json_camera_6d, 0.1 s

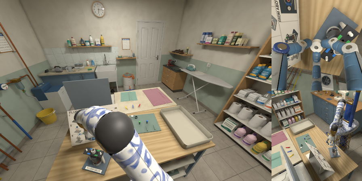R -271 327 628, 1 77 64, -18 63 -76, 21, tips 0 -20 145, 15 9 144, -15 8 144. Base. Camera 1624, 0 -86 -51
{"arm": {"position": [-0.271, 0.327, 0.628], "rotation": [0.984, 0.102, -0.145, -0.177, 0.628, -0.758], "gripper": 0.021, "thumb": [0.000, -0.020, 0.145], "index": [0.015, 0.009, 0.144], "middle": [-0.015, 0.008, 0.144]}, "base": [0.000, 0.000, 0.000]}

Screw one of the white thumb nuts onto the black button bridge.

{"arm": {"position": [-0.312, 0.341, 0.599], "rotation": [0.981, 0.109, -0.158, -0.191, 0.626, -0.756], "gripper": 0.006, "thumb": [0.000, -0.013, 0.142], "index": [0.008, 0.004, 0.140], "middle": [-0.007, 0.004, 0.140]}, "base": [0.000, 0.000, 0.000]}
